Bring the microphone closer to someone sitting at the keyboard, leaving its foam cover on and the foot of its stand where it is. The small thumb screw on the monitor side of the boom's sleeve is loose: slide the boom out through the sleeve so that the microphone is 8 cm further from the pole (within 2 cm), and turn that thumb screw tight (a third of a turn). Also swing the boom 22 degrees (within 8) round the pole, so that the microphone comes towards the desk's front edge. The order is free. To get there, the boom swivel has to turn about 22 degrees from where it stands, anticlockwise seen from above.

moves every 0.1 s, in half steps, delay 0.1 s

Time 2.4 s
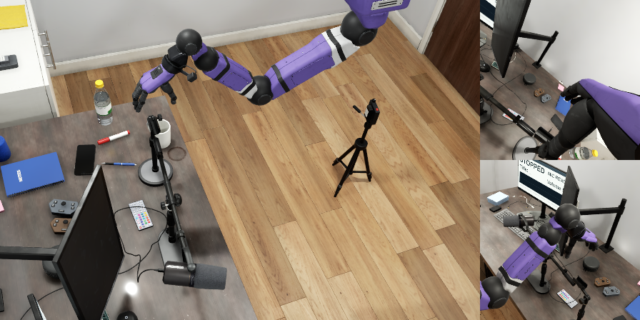C550 R458797549500600500406500465093t515490622i521603619m504605623r487605619l472601598e541802577

hold
Rm500499500
Ri498500500m500485501r500493502l500498501
Ri496500500m500461494r500464501l501481507
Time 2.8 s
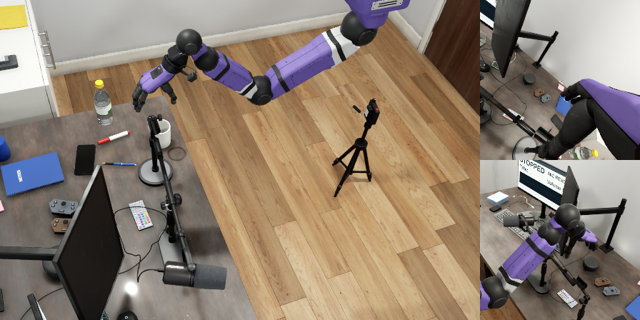C550 R458797549500600500406500465093t515490622i521603619m504604623r487605620l472601598e541802577

Ri495500500m501443477r501442485l504457503
Rm502451466r503441464l509441481
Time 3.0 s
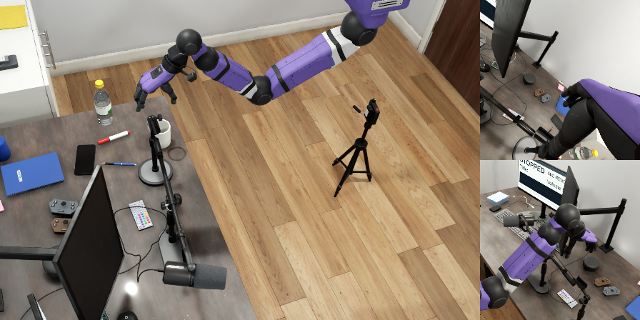C550 R458797549500600500406500465084t515490622i518603619m504576621r487581622l472589604e541802577

Rm502473472r504464463l509454467
Rm501490485r502486474
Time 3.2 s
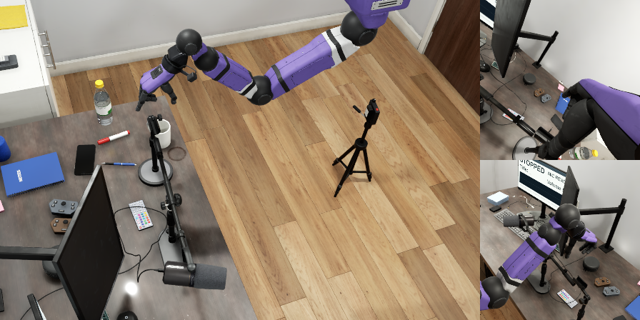C550 R458797549500600500406500465067t515490622i516603619m505542597r490539597l478545594e541802577

Rm501497494l503494489
Rr501499495l501499498
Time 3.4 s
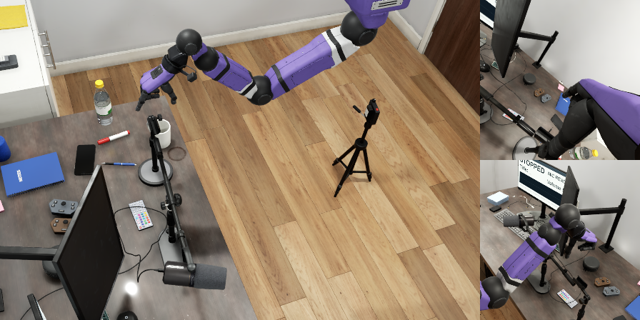C550 R458797549500600500406500465065t515490622i516603619m506537589r491533584l481534576e541802577

Rl501499498 B500503499
Rr500499497 B500510498
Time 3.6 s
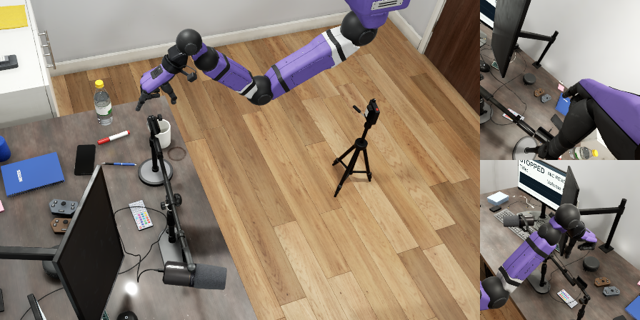C550 R458797549500600500406500465065t515490622i516603619m507536587r491532581l481533574e541802577

Rl501500498 B500519495
B500530492
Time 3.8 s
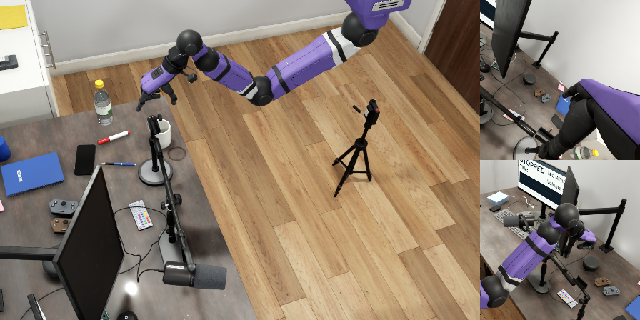C550 R459797548500600500406500465065t515490622i516603619m507536587r491531579l481532572e542802576

Rl501500499 B500540490
B500549488
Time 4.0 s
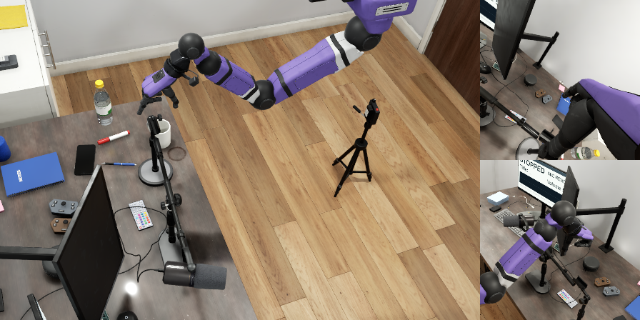C550 R460797544500600500406500466065t515490622i516603619m507536587r491531579l481533571e543802572

B499556486
B498562484
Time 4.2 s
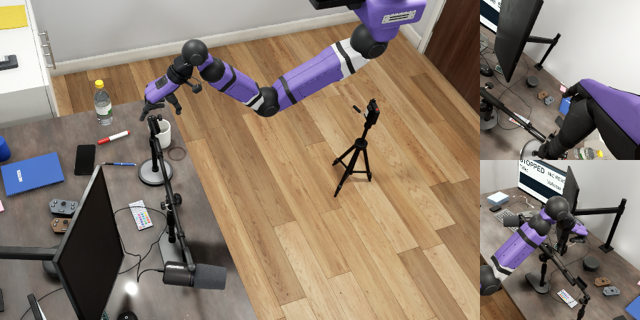C550 R463797536500600500405500468065t515490622i516603619m507536587r491531578l481532571e546802564

B498566483
B497570482
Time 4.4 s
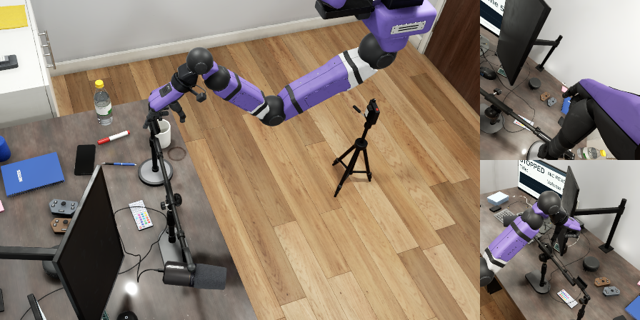C550 R467797528500600500405500470065t515490622i516603619m507536587r491531578l482532571e550802554

B496572481
B495573481
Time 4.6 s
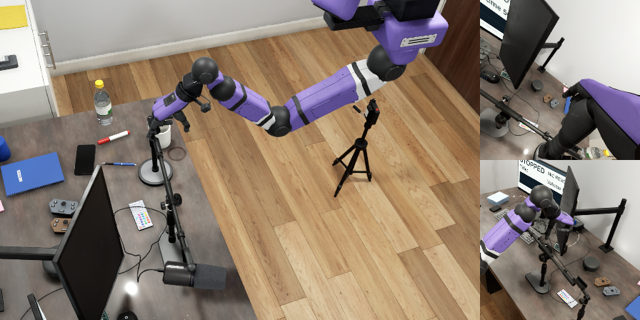C550 R471797519500600500404500473065t515490622i516603619m507536587r491531578l482532571e555802542

B494572482
B493570482
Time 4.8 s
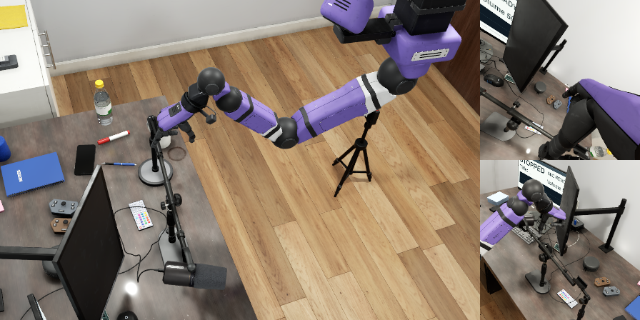C550 R475797509500600500403500475065t515490622i516603619m507536587r491531578l482532571e560802530

B493566483
B492560484
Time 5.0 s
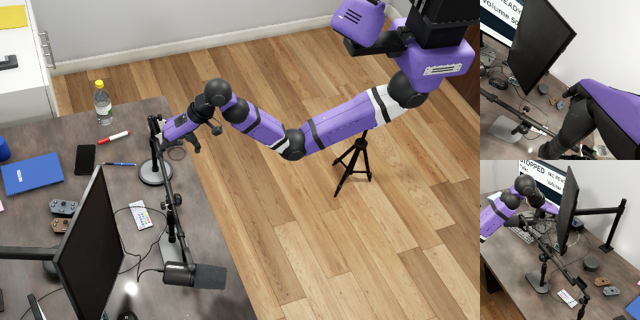C550 R479797499500600500402500478065t515490622i516603619m507536587r491531578l482532571e564802519

B492553486
B494545488
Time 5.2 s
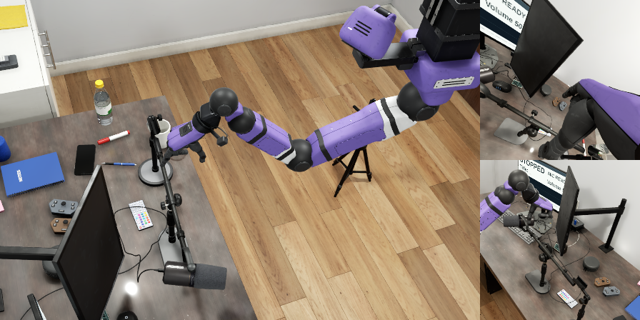C550 R483797492500600500402500480065t515490622i516603619m507536587r491531578l482532571e569802508

B495537491
B495528493
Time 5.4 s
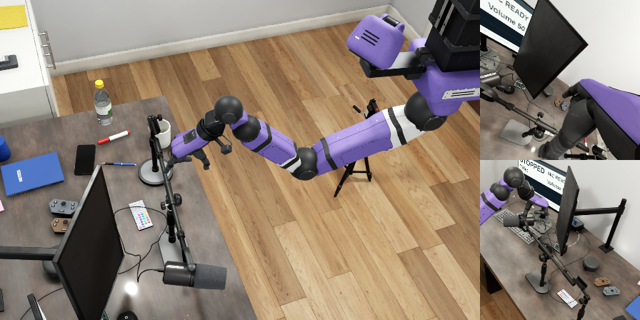C550 R485797486500600500402500482065t515490622i516603619m507536587r491531578l482532571e572802500

B496518495
B499508498
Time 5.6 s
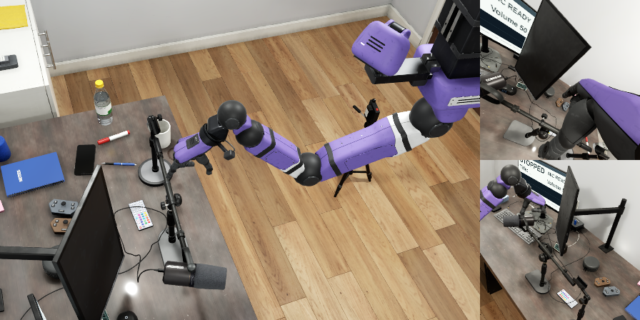C550 R488797482500600500402500482065t515490622i516603619m507536587r491531578l482532571e574802495

hold
hold
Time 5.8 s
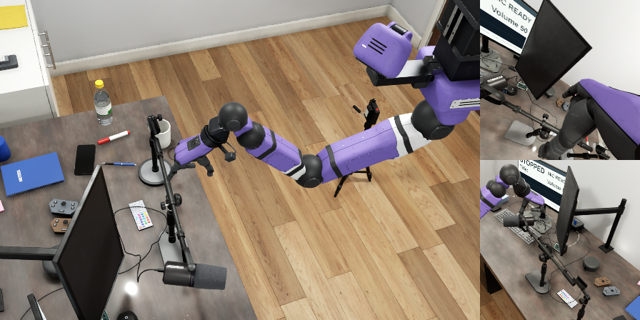C550 R488797481500600500402500483065t515490622i516603619m507536587r491531578l482532571e575802494

hold
hold
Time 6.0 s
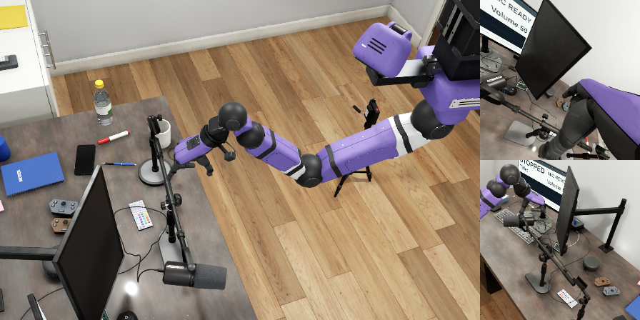C550 R488797482500600500402500483065t515490622i516603619m507536587r491531578l482532571e574802494

R497518491500500506500t500504500i500497501
R492540479500500513500t500512500i499490503
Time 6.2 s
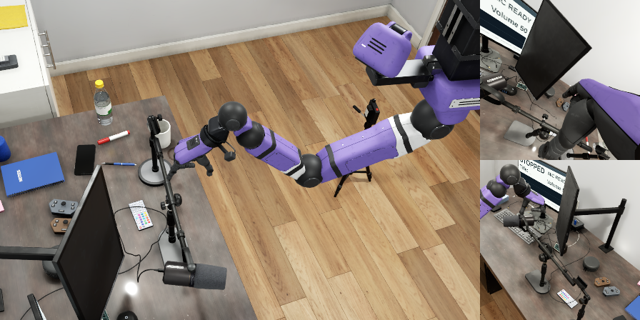C550 R487797482500600500402500483064t515490622i516603619m507536587r491531578l482532571e574802494

R492566460499498521500t500512500i499490503
R492578447499496527500t500511500i500489503
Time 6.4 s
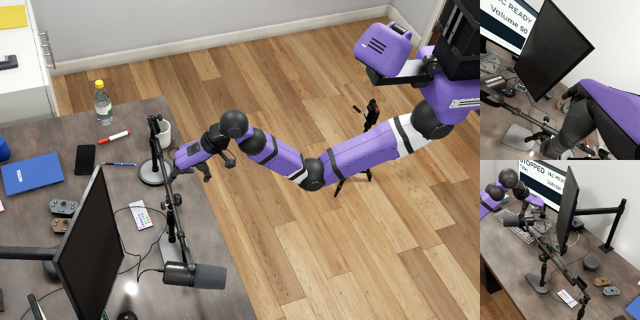C550 R486802479495600500402495483053t515498622i515597621m507536587r491531578l482532571e577806493

R502588437498494531500t500512500i500489502
R507586435496492530500t500511500i500488501
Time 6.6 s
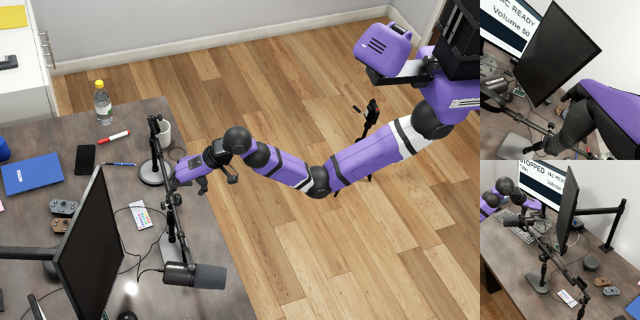C550 R485810473485599500403485481044t515504622i515590622m507536587r491531578l482532571e583812491

R515582431493490527500t500508500i500488501
R518576432491490522500t500505500i500487500
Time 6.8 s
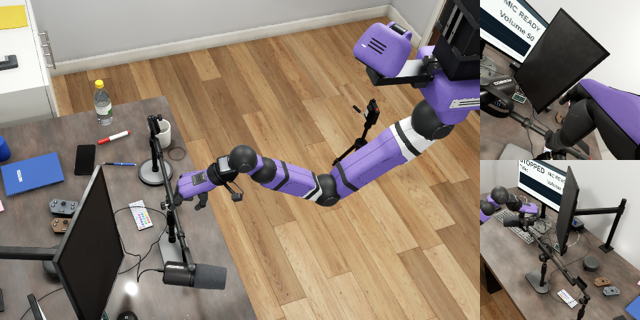C550 R486819466475597498406475478032t515512622i515582623m507536587r491531578l482532571e590820490

R518568447491490514500t500504500i500495500
R511558461493492508500t500505500i500495500
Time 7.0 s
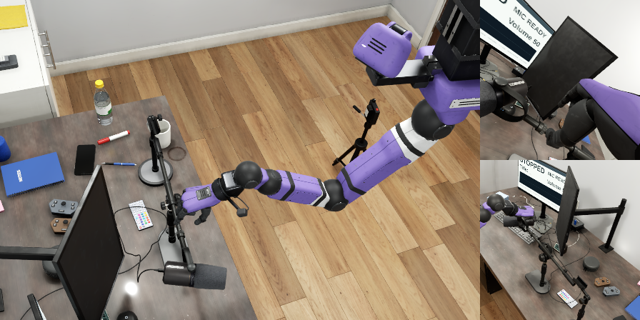C550 R488826460468595494409468476025t515515622i515574623m507536587r491531578l482532571e598826490

R501542477497496503500t500507500
R497528489t500500499i500494499
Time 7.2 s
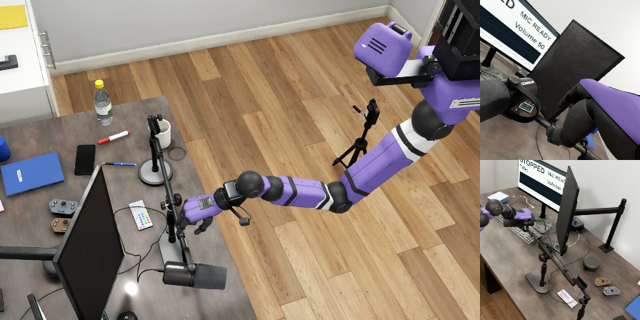C550 R488832456466594491410465474022t515518622i515573623m507536587r491531578l482532571e602829490

R497510497t501512497i502484497m500499497r500499497l501500498
R497504501501500498500t500501500i499500500m499500500r500500499l501500500
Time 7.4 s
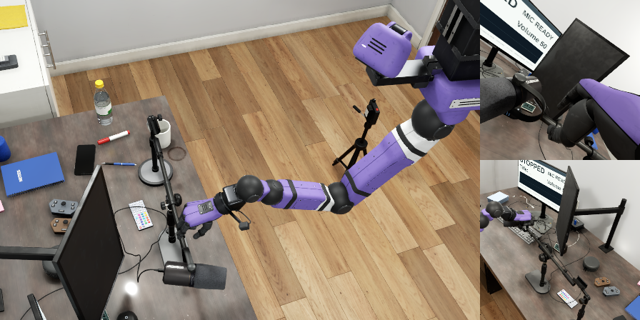C550 R488834455466594491410465474018t515520622i515570623m507536587r491531578l482532571e603829490

R500502500t500508499i500495500m500499499r500500498l501500499
Rt501513496i502489497m500498496r500499496l501499496
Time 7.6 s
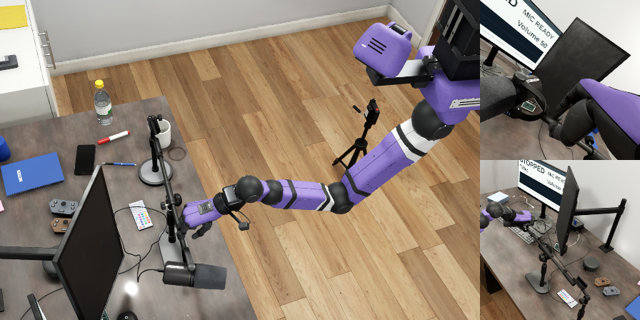C550 R488835455467594492410466474011t515524621i516565623m506536586r491531577l482532570e603829490

R500502500t500499501i500506501m500501501r500500501l500500501
R497516497
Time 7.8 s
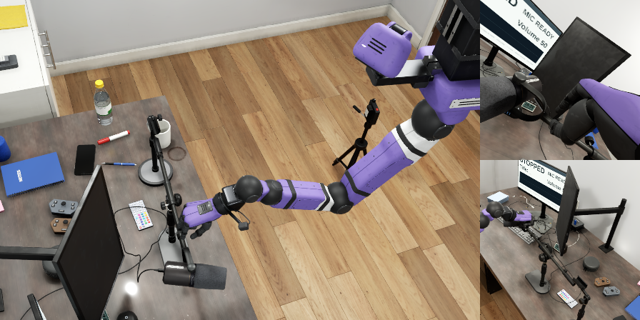C550 R488834455467594492410466474002t516530620i516560622m506535584r491531576l482532568e602829490

R491532495l500501502
R487546494i499504500m500500501l501501501
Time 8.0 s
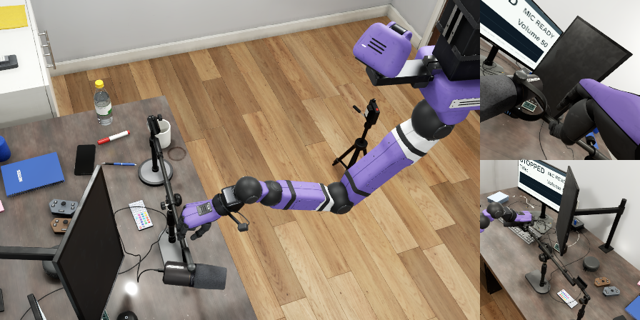C550 R487837455467594492410466474012t515525622i516569623m506536586r491531578l481532570e602829490

R485548495
R489538496
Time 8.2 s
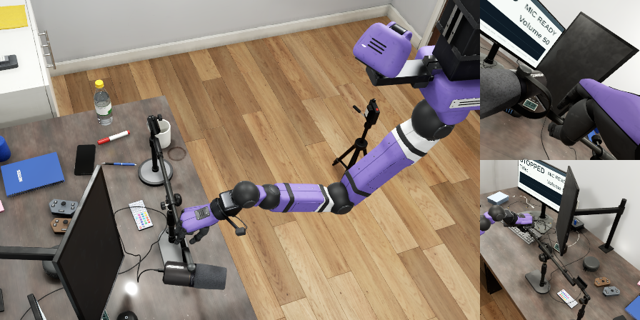C550 R486841454467594492409466474015t515524622i515571623m506536587r491531578l482532570e603829490

R492524497
R496510499
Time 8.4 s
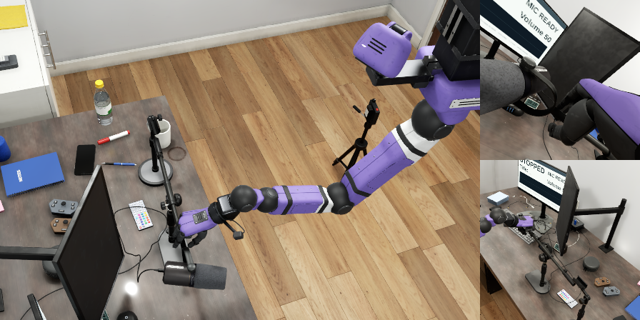C550 R485845454467594492410466474015t515524622i515571623m506536587r491531579l482532570e603829490

R498504499
hold
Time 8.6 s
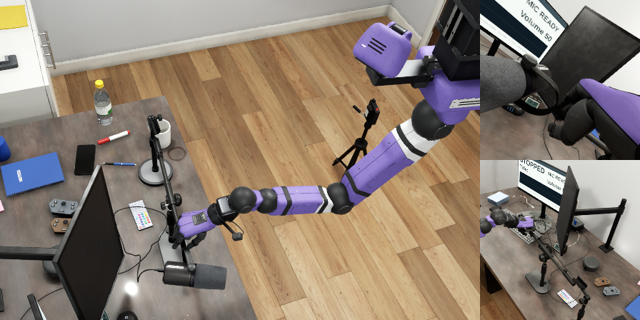C550 R485846454467594492410466474015t515524622i515571623m506536587r491531579l482532570e603829490

hold
Rt500506500i501492499
Rt500507500
Rt500506500
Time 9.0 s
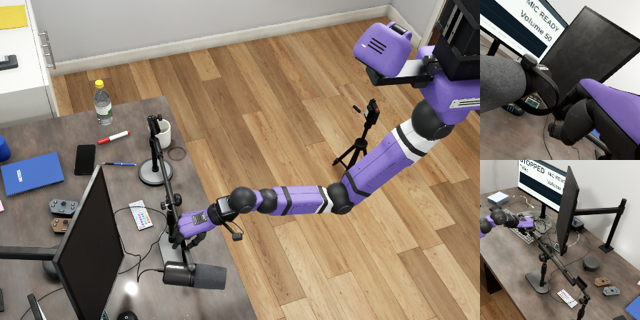C550 R484846454467594492410466474013t515525622i515569623m506536587r491531579l482532570e603829490

Rt500505500i500499500
Rt500505500
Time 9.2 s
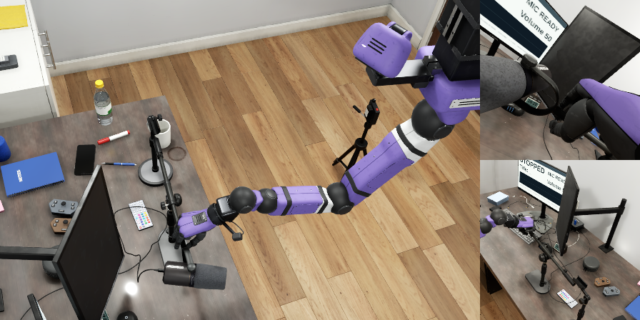C550 R484846454467594492410466474005t515530622i516564622m506536587r491531579l482532570e603829490

Rt500505500
Rt500505500i500499500
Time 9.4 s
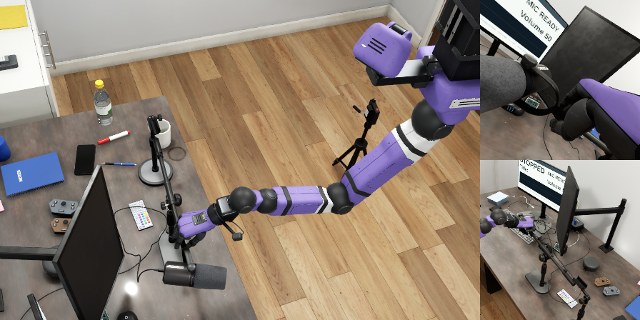C550 R485846454467594492410466474002t515533622i516564622m506536587r491531579l482532570e603829490

Rt499505500i500498500
Rt499505500i500497500
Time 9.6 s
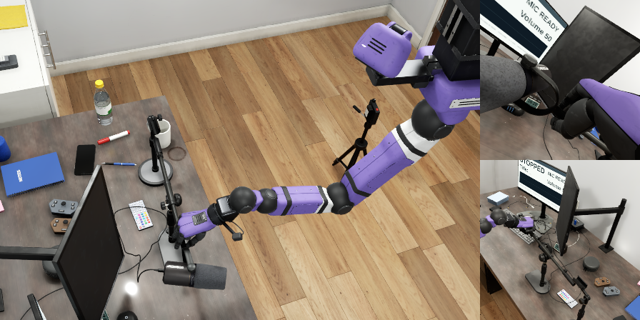C550 R485846454467594492410466474000t515535622i516564623m506536587r491531579l482532570e603829490

Rt500505499i501496499
Rt500505499i501495499
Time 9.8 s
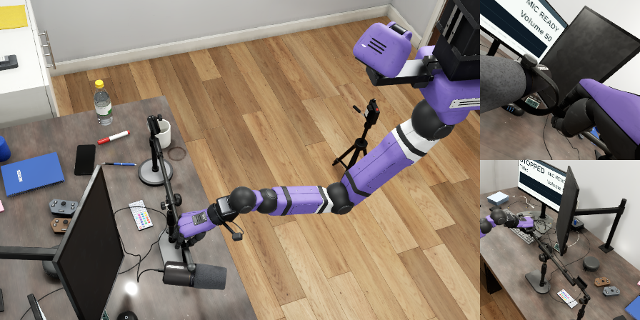C550 R485846454467594492410466474000t515538622i516563622m506536587r491531579l482532570e603829490

Rt500501499i500497499
Rt500505498i499504501r500500499
Rt502515493i501494498m500499497r500499497l501499498
Rt503524488i503483494m500498496r500499496l501499496
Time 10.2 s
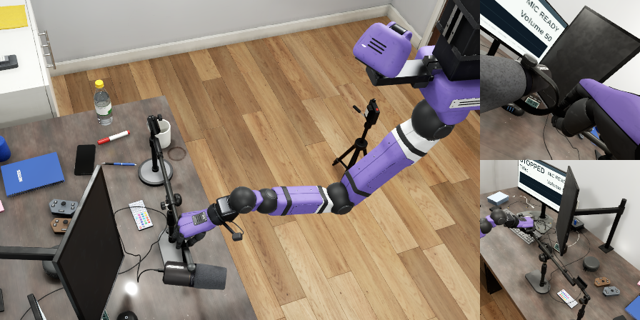C550 R485846454467594492410466474000t515539622i516559622m506536587r491531579l482532570e603829490

Rt503525487i503480493m500498496r500499496
Rt503523488m500498496r500499496l502499496
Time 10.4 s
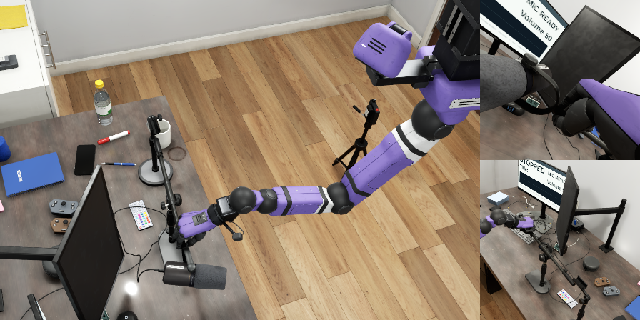C550 R485846454467594492409466474000t516542621i517558621m506536585r491530576l482532568e603829490

R503496497499498502500m500498496r500499496l502500496
R508496494499496502500m501498496r500499496l501500496
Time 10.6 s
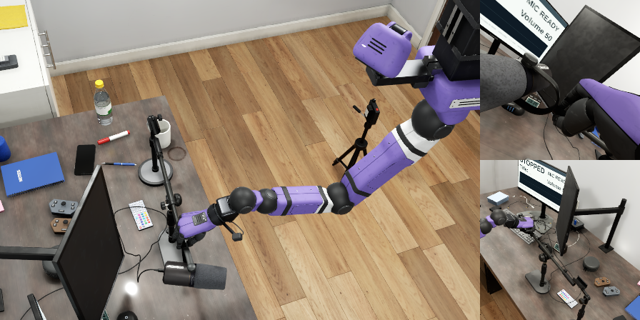C550 R485846454467594492409466474000t516543621i516557621m506536585r491530575l483531566e603829490

R518496489500492500500m501498496r500499496l501499496
R528496484500488500500m500498496r500499496l500499496
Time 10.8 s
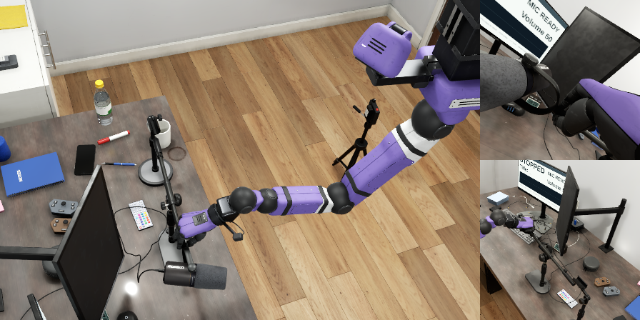C550 R485846454467594491410466473000t516542621i516558621m506536583r492529572l484531562e603830490

R537498483500484500500m500498496r500499496l500500497
R542498482500482500500r500499496
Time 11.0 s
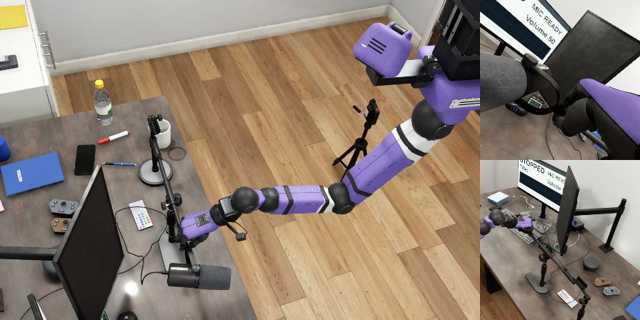C550 R488846452467594490411466470000t516542621i516558621m506536583r492529570l484530560e605831491

R542498482500482500500m501499496r500500496l500501498
R544498483500482500500
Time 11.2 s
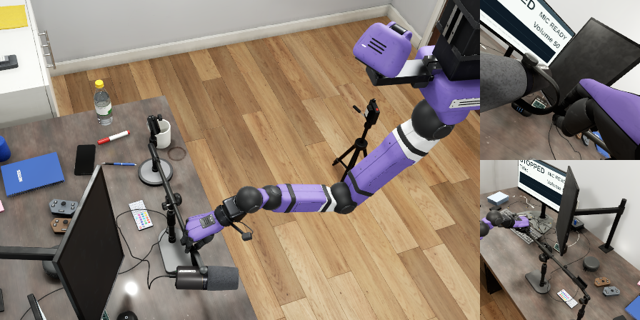C550 R492846451468594488413466464000t516543621i516558621m506535582r492528568l483531558e607832492

R545498485500482500500m500499496r500500497
R546498488500482500500
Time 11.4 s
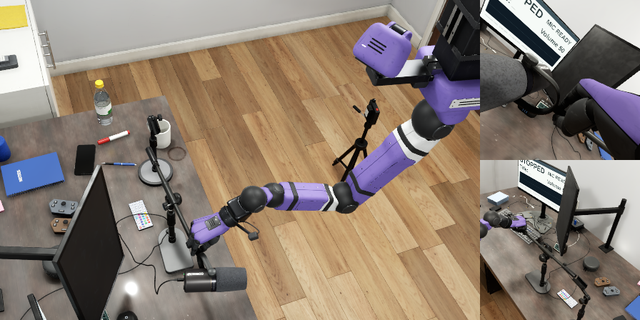C550 R496846449469594486416466459000t516543621i516558621m507535580r492528566l483531557e608833493

R546498490500482500500m500499496r500501498
R544498494499482497500m500499496r500501498
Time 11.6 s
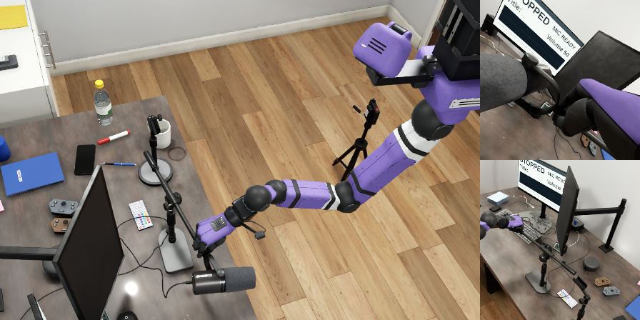C550 R501846447469594484418466454000t515543621i516558621m506535579r492528565l483531556e610834495

R544498496499484497500
R539498496500486500500m500499496
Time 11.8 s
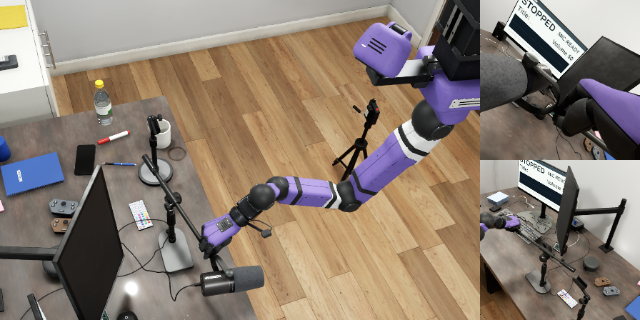C550 R505846446471594482421466449000t515543621i516558621m506534577r492529565l483531556e611835496

R533500496500488500500m501499496
R520498498500492500500
